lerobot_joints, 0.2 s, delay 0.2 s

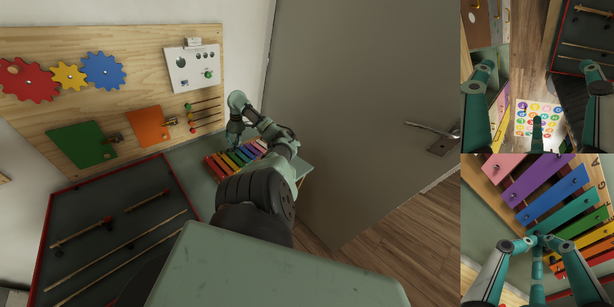R joints -33 63 60 84 118 -139 -52, 193 -716 84, 0 0 -100, 27 96 0, 0, tips 0 -7 145, 6 4 146, -6 4 145. L joints 113 19 -103 70 -105 113 -79, 577 117 291, 0 0 -100, 0 -100 0, 142, tips 0 82 147, 71 -41 147, -71 -41 147. Torso joints 248. Base. Head -75 41. Camera 47 -84 591, 20 -72 -66, -96 -27 0
{"right_j1.pos": -33.4, "right_j2.pos": 62.8, "right_j3.pos": 60.0, "right_j4.pos": 84.0, "right_j5.pos": 117.6, "right_j6.pos": -139.5, "right_j7.pos": -51.8, "right_grip.pos": 0, "right_thumb_x.pos": 0.0, "right_thumb_y.pos": -6.7, "right_thumb_z.pos": 145.5, "right_index_x.pos": 5.8, "right_index_y.pos": 3.6, "right_index_z.pos": 146.1, "right_middle_x.pos": -6.3, "right_middle_y.pos": 3.5, "right_middle_z.pos": 145.1, "left_j1.pos": 113.0, "left_j2.pos": 19.0, "left_j3.pos": -103.4, "left_j4.pos": 69.6, "left_j5.pos": -105.0, "left_j6.pos": 113.1, "left_j7.pos": -78.6, "left_grip.pos": 100, "left_thumb_x.pos": 0.0, "left_thumb_y.pos": 82.0, "left_thumb_z.pos": 146.6, "left_index_x.pos": 71.1, "left_index_y.pos": -41.0, "left_index_z.pos": 146.5, "left_middle_x.pos": -71.1, "left_middle_y.pos": -41.0, "left_middle_z.pos": 146.5, "t1.pos": 247.8, "forward.pos": 0.0, "left.pos": 0.0, "turn_left.pos": 0.0, "pan.pos": -74.6, "tilt.pos": 41.4}

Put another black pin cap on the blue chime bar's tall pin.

{"right_j1.pos": -38.3, "right_j2.pos": 64.9, "right_j3.pos": 61.2, "right_j4.pos": 89.8, "right_j5.pos": 126.7, "right_j6.pos": -137.7, "right_j7.pos": -44.4, "right_grip.pos": 16, "right_thumb_x.pos": 0.0, "right_thumb_y.pos": -20.2, "right_thumb_z.pos": 146.4, "right_index_x.pos": 17.7, "right_index_y.pos": 10.5, "right_index_z.pos": 146.2, "right_middle_x.pos": -17.4, "right_middle_y.pos": 10.5, "right_middle_z.pos": 146.3, "left_j1.pos": 113.0, "left_j2.pos": 19.0, "left_j3.pos": -103.4, "left_j4.pos": 69.5, "left_j5.pos": -105.0, "left_j6.pos": 113.1, "left_j7.pos": -78.6, "left_grip.pos": 100, "left_thumb_x.pos": 0.0, "left_thumb_y.pos": 82.0, "left_thumb_z.pos": 146.6, "left_index_x.pos": 71.1, "left_index_y.pos": -41.0, "left_index_z.pos": 146.5, "left_middle_x.pos": -71.1, "left_middle_y.pos": -41.0, "left_middle_z.pos": 146.5, "t1.pos": 247.8, "forward.pos": 0.0, "left.pos": 0.1, "turn_left.pos": 0.0, "pan.pos": -74.4, "tilt.pos": 41.5}
